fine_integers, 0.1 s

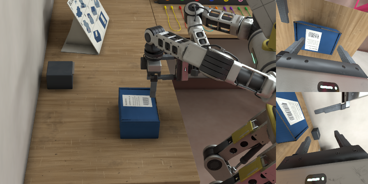R 466 -53 183, 99 13 -7, 7 1 100, 80. L 490 82 186, 0 0 -100, -12 99 0, 110. Base. Camera 515 1456 1093, 1 -82 -57, -100 -5 5
46590,-5322,18263,11926,13595,12644,7983,48997,8230,18613,1959,-31319,-24,11000,0,0,0

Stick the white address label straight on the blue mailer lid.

done
